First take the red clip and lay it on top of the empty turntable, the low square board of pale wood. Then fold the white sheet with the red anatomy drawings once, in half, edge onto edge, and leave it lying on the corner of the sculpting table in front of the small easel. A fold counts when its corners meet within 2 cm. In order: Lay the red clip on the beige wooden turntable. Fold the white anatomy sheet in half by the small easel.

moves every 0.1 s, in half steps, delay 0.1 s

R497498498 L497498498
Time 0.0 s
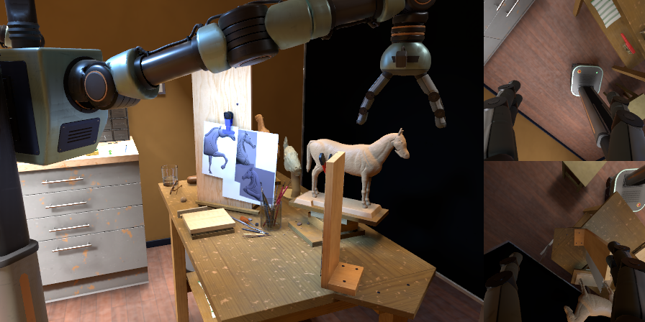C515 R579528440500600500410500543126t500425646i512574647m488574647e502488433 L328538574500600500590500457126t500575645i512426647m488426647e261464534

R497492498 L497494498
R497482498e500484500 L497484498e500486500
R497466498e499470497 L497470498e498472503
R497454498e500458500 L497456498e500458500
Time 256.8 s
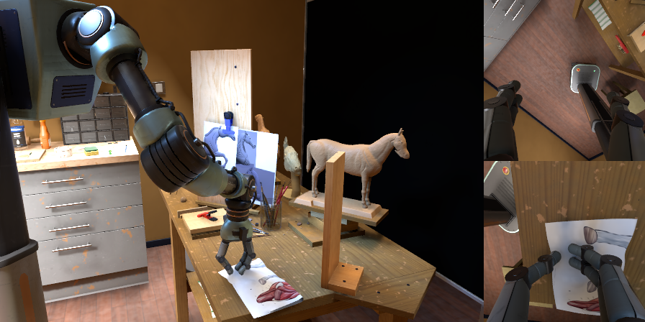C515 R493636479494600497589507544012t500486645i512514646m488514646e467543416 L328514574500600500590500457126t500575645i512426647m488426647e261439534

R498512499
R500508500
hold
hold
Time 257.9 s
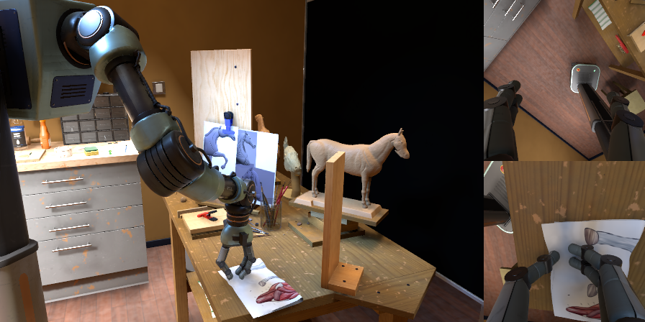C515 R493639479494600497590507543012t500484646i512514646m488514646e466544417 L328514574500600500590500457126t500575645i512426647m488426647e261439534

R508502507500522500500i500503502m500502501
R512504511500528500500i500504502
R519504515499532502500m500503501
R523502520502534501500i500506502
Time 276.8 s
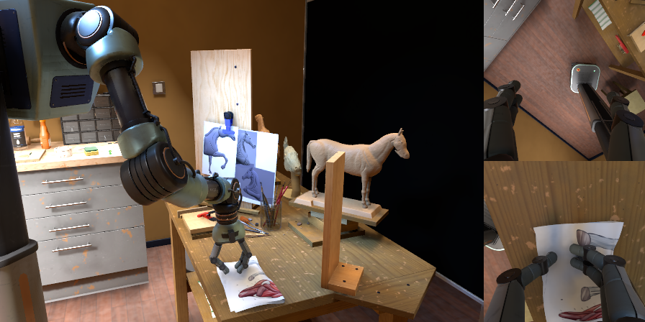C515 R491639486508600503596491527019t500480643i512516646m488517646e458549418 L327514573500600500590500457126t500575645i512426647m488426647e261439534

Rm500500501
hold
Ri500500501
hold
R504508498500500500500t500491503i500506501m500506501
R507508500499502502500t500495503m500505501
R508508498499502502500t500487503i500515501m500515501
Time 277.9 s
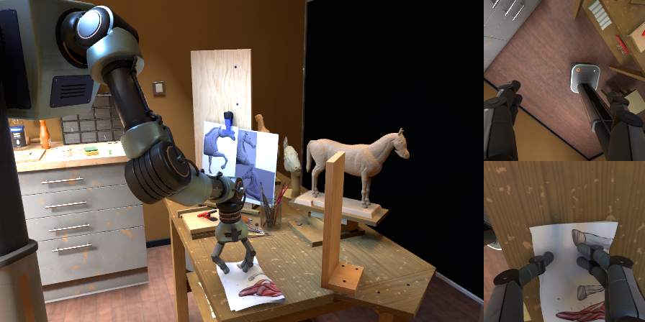C515 R493639487506600502596493527039t500474644i512530647m488530646e460549419 L327514573500600500590500457126t500575645i512426647m488426647e261439534

R504510498499502502500t500484502i500502500m500509500
R504512498t500475501i500510499m500517499
R504512498t500479502i500503500m500510500
R502510497500500500500t500470500i500510500m500518499
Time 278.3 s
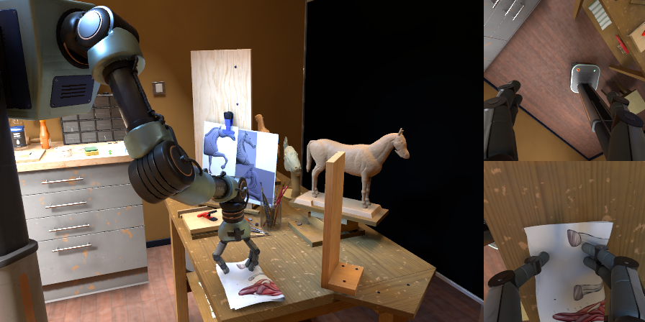C515 R494639487505600501596495526055t500466644i512536647m488540646e461549420 L328514574500600500590500457126t500575645i512426647m488426647e261439534

R500512496t500461498i500518500m500525498
Rt500461496i500520499m500526498
Rt500460495i500520499m500527498
Rt500468493i500518498m500510499
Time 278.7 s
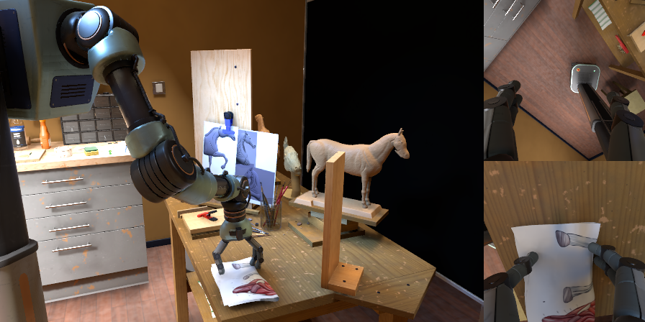C515 R495639488504600502596495527090t500446645i512541646m488564645e462549421 L327514574500600500590500457126t500575645i512426647m488426647e261439534

Ri500523498m500492501
Rt500476494i500527498m500487502
Rt500478495i500530498m500489502
Rt500479495i500532497
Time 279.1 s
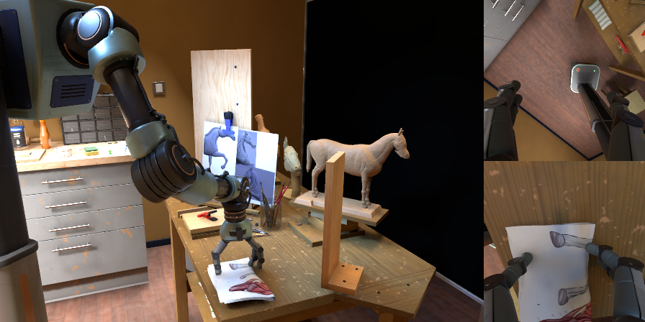C515 R495639488504600502596496527088t500442645i512540646m488555646e462549421 L327514574500600500590500457126t500575645i512426647m488426647e261439534

Rt500480496i500534496
Rt500480496i500536495
Rt500481496i500538494
Rt500481496i500539493
Rt500481496i500541492
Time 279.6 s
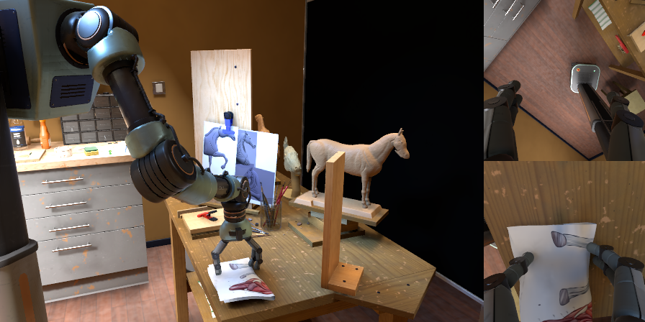C515 R494639488504600502596496527086t500444645i512542647m488552647e462549421 L327514574500600500590500457126t500575645i512426647m488426647e261439534

Rt500481496i500542490
R501512494t500482496i500543489
Rt500495499i500496500
Rt500504502i500485506
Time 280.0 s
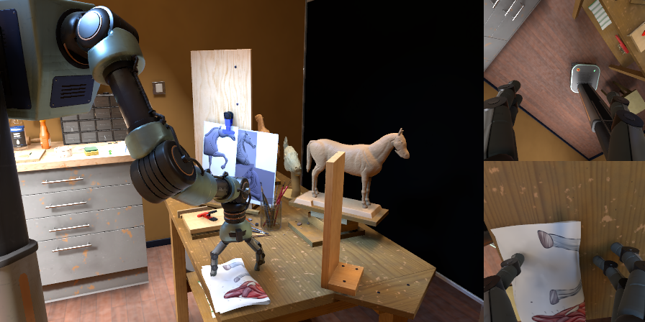C515 R495639487504600501596496527122t500428642i512581639m488552646e461549421 L328514574500600500590500457126t500575645i512426647m488426647e261439534

Rt500518504i500483507m500497500
Rt500521504i500490504
Rt500520504
Rt500516503
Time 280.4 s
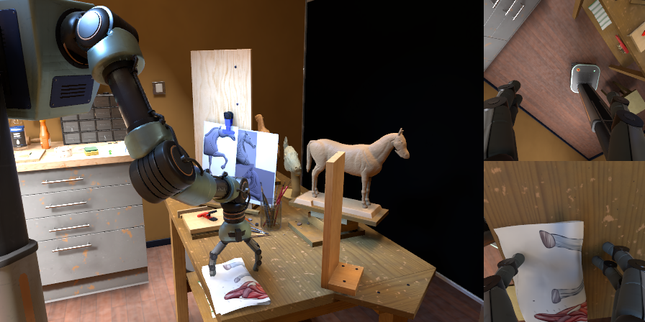C515 R494639487503600501596497527104t500435643i512563646m488550646e461549421 L327514573500600500590500457126t500575645i512426647m488426647e261439534

Rt500513502
Ri500499501
hold
hold
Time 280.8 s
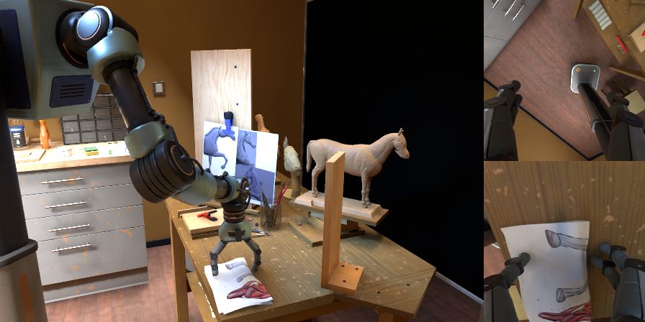C515 R494639487502600501596497527099t500439644i512561647m488549646e462549421 L327514574500600500590500457126t500575645i512426647m488426647e261439534

hold
Rt500503501i500501499m500503500
Ri500493499
Rt500506501i500501499m500497500
Rt500509502i500501500m500494500
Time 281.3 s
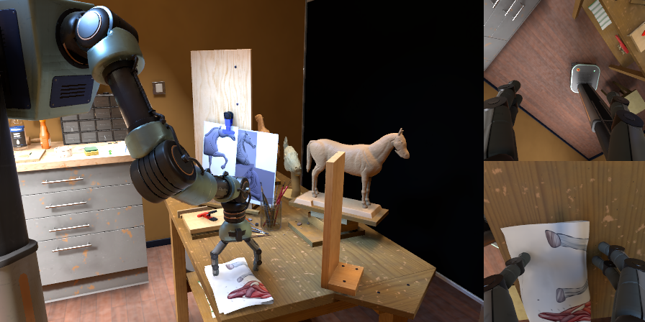C515 R494639487503600501596497527098t500438644i512557647m488551646e462549421 L327514574500600500590500457126t500575645i512426647m488426647e261439534

Rt500509501i500495500m500501500
Ri500495500
Rt500504501
Rt500505502i500501500m500498500
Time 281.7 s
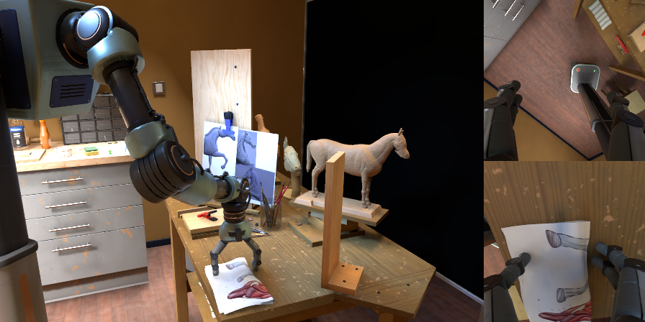C515 R494639487503600501596497527097t500439644i512555647m488551647e462549421 L327514574500600500590500457126t500575645i512426647m488426647e261439534

Rt500509502i500498500m500495500
Rt500508501i500497500m500501500
Rt500509501m500498500
R504506498503500490500t500512502i500496500m500497500
R504500498506500482500t500509502i500499500m500503500
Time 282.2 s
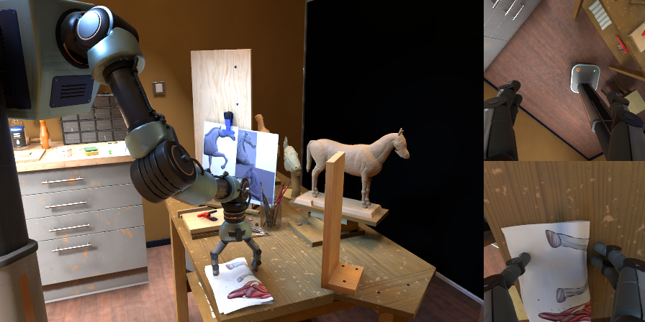C515 R494639487503600501596497527094t500439644i512552647m488548647e461549420 L327514574500600500590500457126t500575645i512426647m488426647e261439534

R504498498507498476500t500510502
R503500499507496476500i500499500m500503500
R503502499505496480500t500508501m500497500
R503506499505496484500t500510501i500496500m500494500
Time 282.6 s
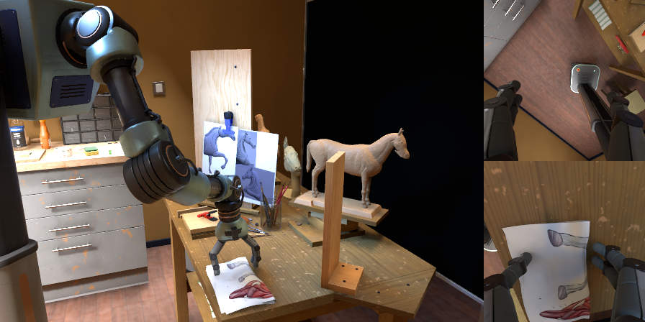C515 R494637487514599505595485528092t500441645i512551647m488551647e458548417 L327514573500600500590500457126t500575645i512426647m488426647e261439534

R503508499504496489500t500510501i500496500m500494500
R501510498503494490500t500510501i500496500m500495500
R501510498503494490500t500510501i500497500m500496500
R504510498502496489500t500510501i500496500m500496500
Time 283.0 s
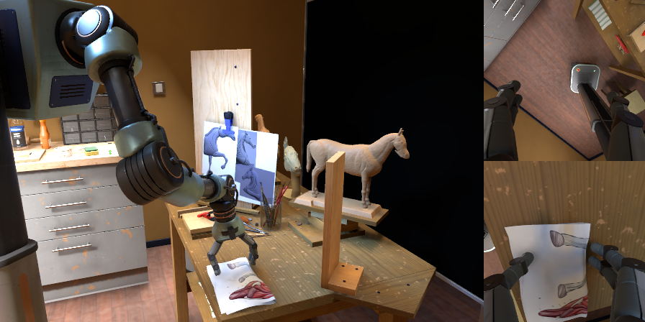C515 R493637488518598507593481532083t500445644i512547647m488544647e456548416 L327514573500600500590500457126t500575645i512426647m488426647e261439534

Rt500510501i500496500m500496500
Rt500506501i500501500m500504500
Rt500505501
Rt500506501
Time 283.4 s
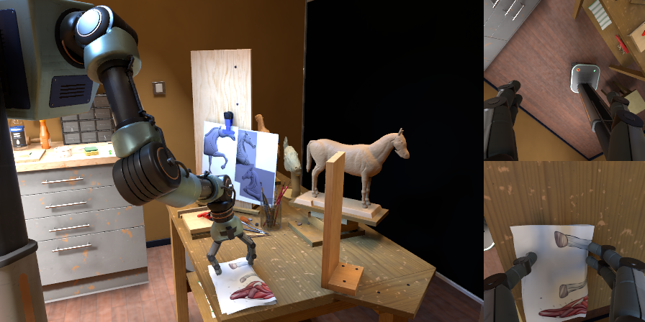C515 R493637488519598507592479533078t500449645i512545647m488543647e456549415 L327514573500600500590500457126t500575645i512426647m488426647e261439534

hold
Rt500507501
Rt500507501
Rt500507502
Rt500507502
R505512499
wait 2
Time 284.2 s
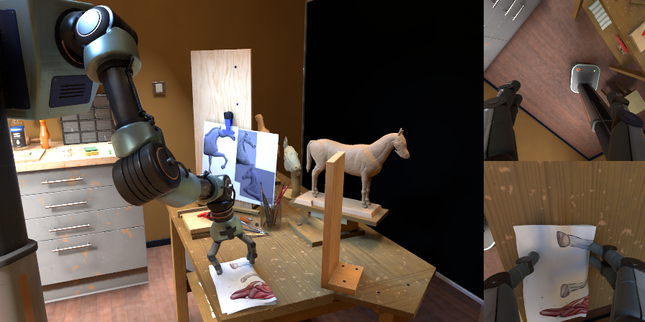C515 R492636488519598507592480533076t500453646i512546647m488546647e455549415 L327514573500600500590500457126t500575645i512426647m488426647e261439534

R510512499502498497500t500504500i500498500m500498500
Rt500505499i500496500m500496500
R509512501501498498500t500506499i500495500m500495500
R507512500500498500500t500507500i500495500m500495500
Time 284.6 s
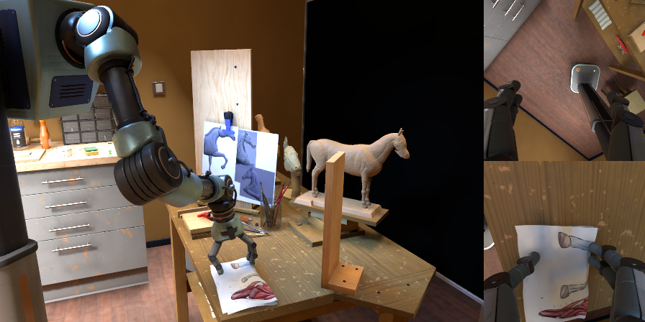C515 R493637488518598507592481534071t500455645i512543647m488543647e456548416 L327514573500600500590500457126t500575645i512426647m488426647e261439534

R509512501498498503500t500507500i500495500m500495500
R509514501495498509500t500501501i500501500m500501500
R509516501495498513500i500502500m500502500
R509516501494498515500
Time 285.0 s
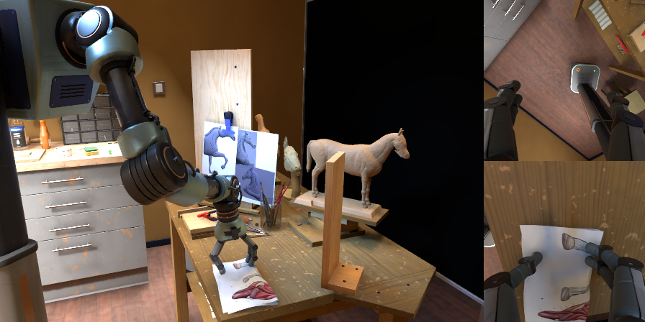C515 R494638488509599504593490536066t500457645i512541647m488541647e460549419 L327514573500600500590500457126t500575645i512426647m488426647e261439534

R505514499496498511500
R504512498497500505500
R504510498499500502500t500500501m500503500
Ri500502500
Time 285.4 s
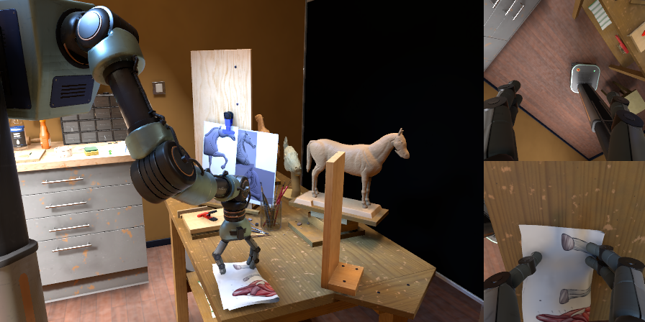C515 R494639489503600501593497537067t500457645i512541647m488540646e462550422 L327514574500600500590500457126t500575645i512426647m488426647e261439534

hold
Ri500503500m500504501
hold
Rm500505501
Ri500503500
Ri500504500
Rm500505500
Rt500498500i500505500m500507500
R504510498i500505500m500508500
R505512499t500496500i500506500m500510500
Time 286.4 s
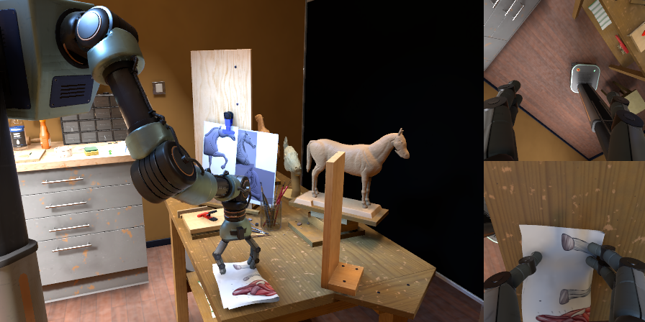C515 R494639489502600501593497537069t500456645i512544646m488541646e462550422 L327514574500600500590500457126t500575645i512426647m488426647e261439534

Rm500511500
R507510500t500495501i500506500m500511500
R510510499t500493501i500507500m500513500
R510510499m500511500
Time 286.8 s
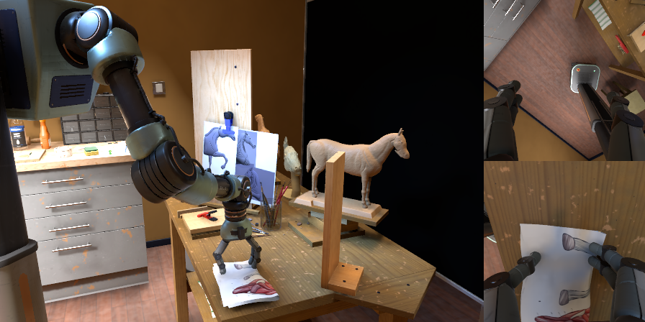C515 R495639489502600501593497537074t500454646i512545646m488545646e462550422 L327514573500600500590500457126t500575645i512426647m488426647e261439534

R510512499t500492500i500510500m500514499
R510512499t500491500i500512500m500513499
R510512499t500490500i500515500
R510510499t500490500i500518500m500496501
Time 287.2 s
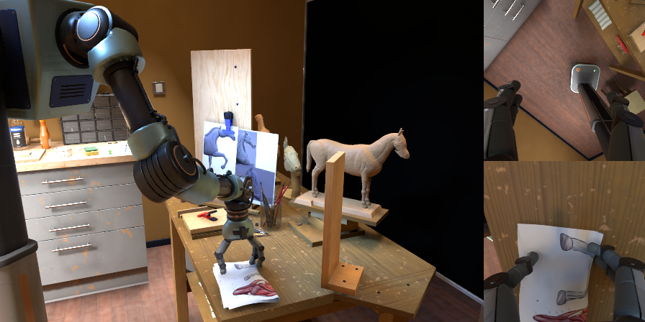C515 R496639489502600501593498537083t500450646i512542647m488558646e463550423 L327514573500600500590500457126t500575645i512426647m488426647e261439534

Ri500520499m500493501
R505510499i500523498
Rt500492499i500525497m500496500
Ri500527497
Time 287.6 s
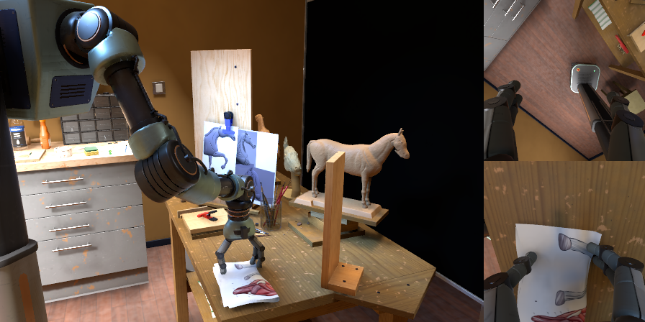C515 R496639490502600501593498537082t500448646i512543647m488552647e463550423 L327514573500600500590500457126t500575645i512426647m488426647e261439534

Ri500526497
Ri500519497
Ri500494501
Rt500498500i500485502
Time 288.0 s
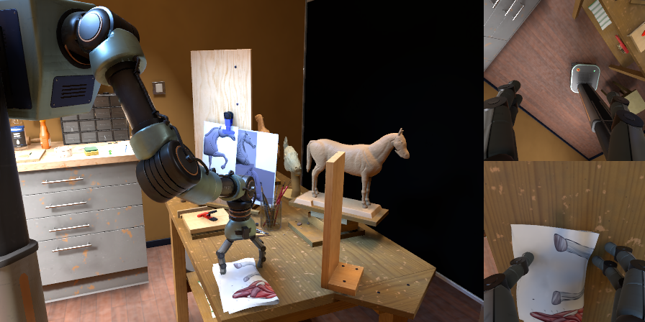C515 R497639490502600501593498538098t500443645i512567645m488551646e463550424 L328514574500600500590500457126t500575645i512426647m488426647e261439534

Rt500499501i500485502
Rt500500501i500491501
Rt500501501
Rm500497500
Rt500505501i500494500m500494500
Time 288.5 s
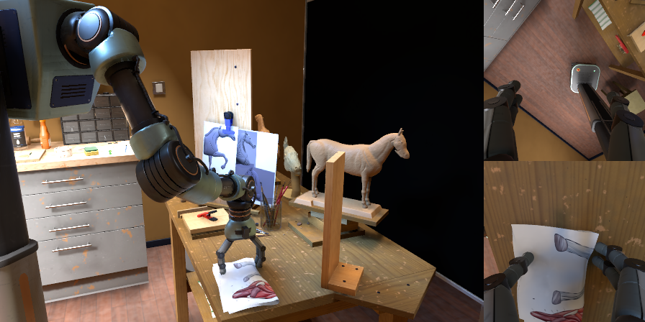C515 R497639490501600501593498538091t500444645i512554646m488550646e463550424 L328514574500600500590500457126t500575645i512426647m488426647e261439534

Rt500506501m500494500
Rt500507501i500493501m500495501
Rm500497500
hold
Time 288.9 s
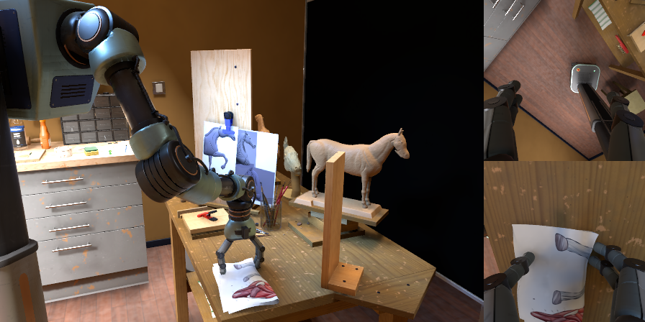C515 R497639490502600501593498538085t500445645i512551647m488545647e463550424 L327514574500600500590500457126t500575645i512426647m488426647e261439534

Rt500504501i500496500m500499500
R499506495503502490500t500504500
R499502495506500482500
R497500498508498479500
R498500503509494480500
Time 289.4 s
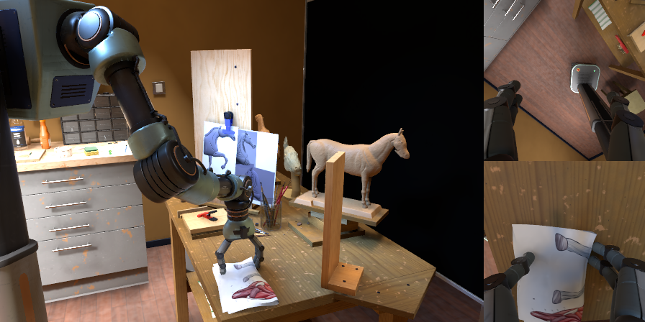C515 R497638490506600503593494537085t500445645i512550647m488545647e462550422 L327514574500600500590500457126t500575645i512426647m488426647e261439534

R499502509507492483500
R501504514507492488500
R502504513504492493500
R502504508502494497500
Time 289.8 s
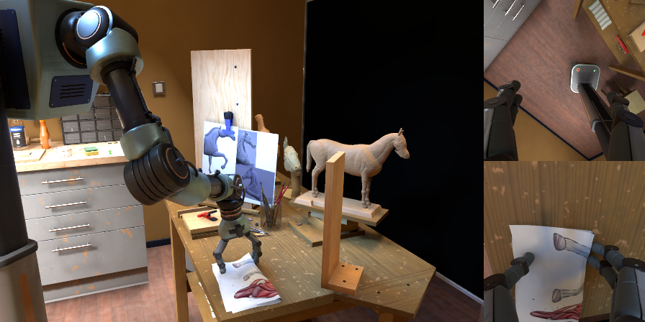C515 R496637491515599507589484542084t500445644i512549647m488545647e459550420 L327514573500600500590500457126t500575645i512426647m488426647e261439534

R500502504
R497498501501500498500
R497494498
R497488498
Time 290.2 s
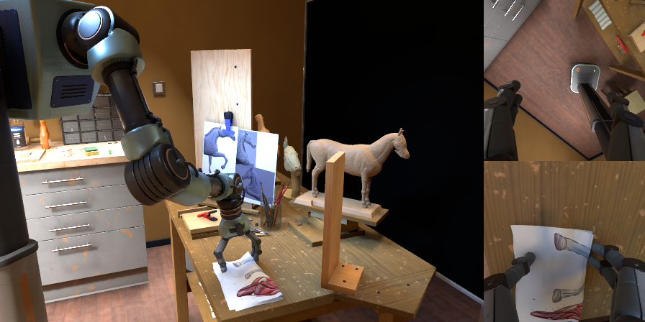C515 R496637493515599508588484544082t500447645i512549647m488545647e459550420 L328514574500600500590500457126t500575645i512426647m488426647e261439534

R499474497498504503500
R502462497494506510500
R505456499493508517500
R506456497492510518500
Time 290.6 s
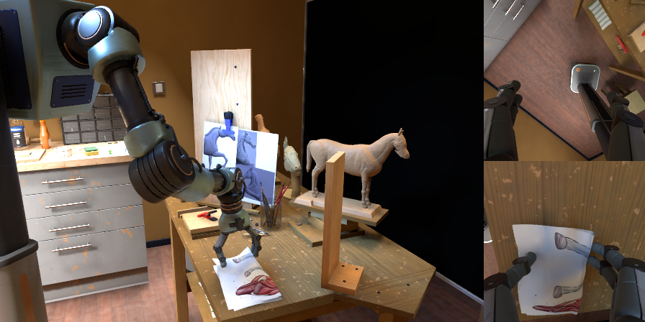C515 R496631492510599505590489542081t500448645i512549647m488545647e465546419 L328514574500600500590500457126t500575645i512426647m488426647e261439534

R504470498495506513500
R501486498
Ri500502500m500505500
Rt500499500i500503500m500506500
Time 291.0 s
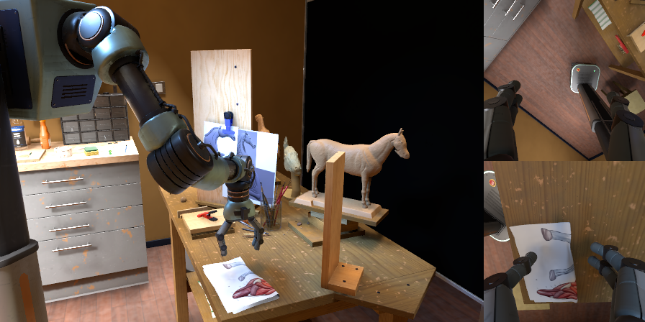C515 R497626492503600501592497539080t500449645i512547647m488545647e470544420 L328514574500600500590500457126t500575645i512426647m488426647e261439534

Ri500503500
hold
hold
hold
R498488499t500497500i500503500m500503500
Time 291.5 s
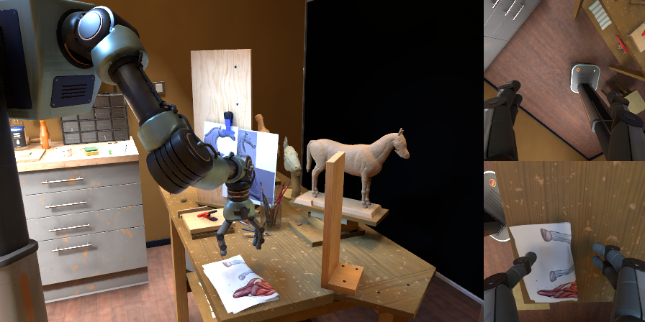C515 R497626492503600501592497539085t500448645i512550647m488550647e469544420 L328514574500600500590500457126t500575645i512426647m488426647e261439534

R496478500m500504500
R495468501t500495500i500505500m500506500
R495460501t500497500i500503500m500503500
R496454502t500495500i500506500m500505500
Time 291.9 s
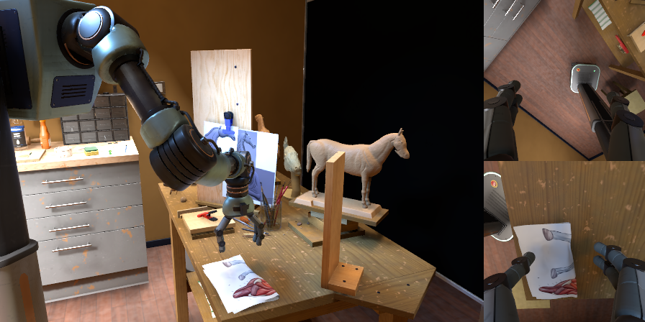C515 R496622493503600502592497539091t500445645i512553647m488554647e472541419 L328514574500600500590500457126t500575645i512426647m488426647e261439534

R494452503t500497500i500503500m500502500
R494450503t500494500i500506500m500506500
R494450503t500497500i500503500m500503500
R494450503t500494500i500506500m500506500
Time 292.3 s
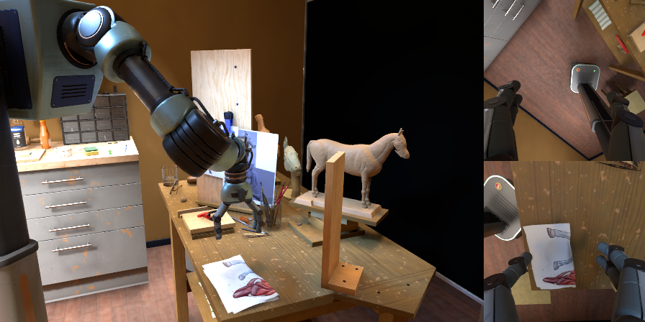C515 R495611494503600502592497539103t500439645i512559647m488559647e481531417 L328514574500600500590500457126t500575645i512426647m488426647e261439534

R494452503t500497500i500503500m500503500
R494454503t500494500i500506500m500506500
R495460501t500498500i500503499m500503499
R495464501t500494500i500506499m500506499
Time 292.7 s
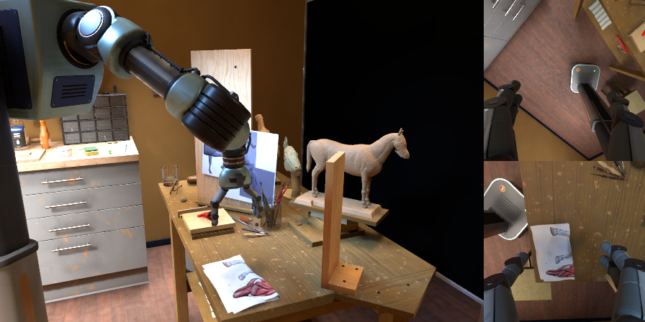C515 R494601495503600501592497539115t500433645i512565647m488565647e490518418 L328514574500600500590500457126t500575645i512426647m488426647e261439534

R495470501t500497500i500503500m500503500
R497478501t500494500i500506500m500506500
R498486499m500504500
hold
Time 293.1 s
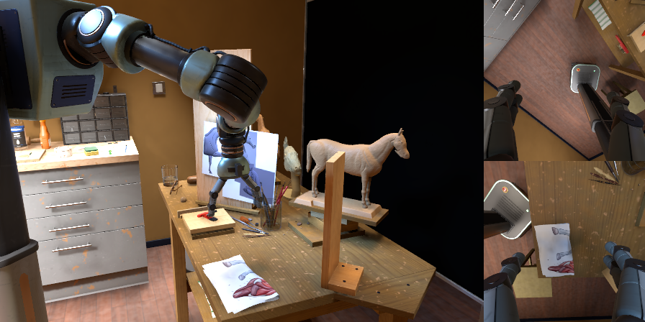C515 R493596495503600501592497539126t500427645i512571646m488571647e496509420 L328514574500600500590500457126t500575645i512426647m488426647e261439534

hold
R498498499
hold
hold
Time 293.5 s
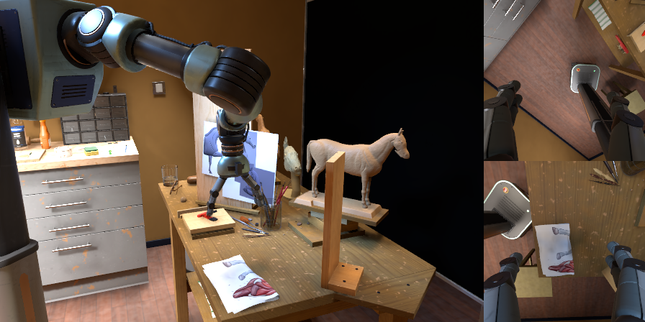C515 R493595495503600502592497539126t500426645i512573646m488573646e496508420 L328514574500600500590500457126t500575645i512426647m488426647e261439534

hold
hold
hold
hold
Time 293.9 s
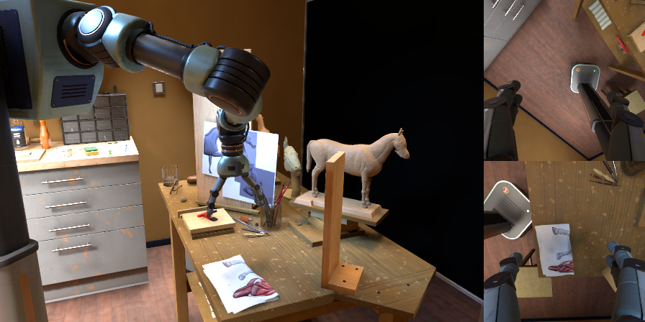C515 R493595495503600501592497539126t500426645i512573646m488573646e496508420 L328514574500600500590500457126t500575645i512426647m488426647e261439534

hold
hold
hold
hold
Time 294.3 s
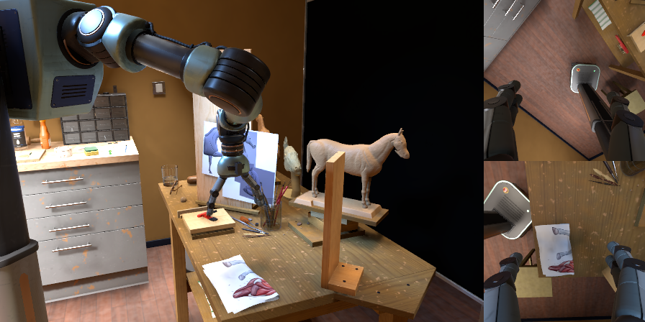C515 R493595495503600501592497539126t500426645i512573646m488573646e496508420 L328514574500600500590500457126t500575645i512426647m488426647e261439534

done
